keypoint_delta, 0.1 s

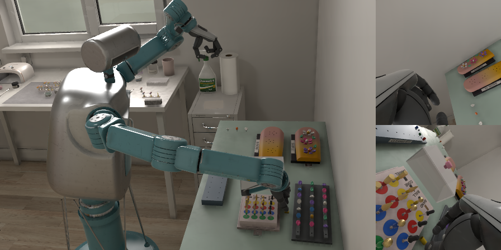R 222 844 1084, 28 96 -1, 23 -6 97, 7, tips 15 31 125, 15 62 126, 6 43 75. L 29 543 1617, 0 100 0, -100 0 -9, 7, tips 18 -31 106, 18 -63 108, 7 -43 74. Base. Camera 879, -4 45 89, 100 9 0

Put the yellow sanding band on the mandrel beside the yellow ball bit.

R500472500499500496501500504t500499500i500501500m500500500 Lt500500500i501500500m500500500 B500500500
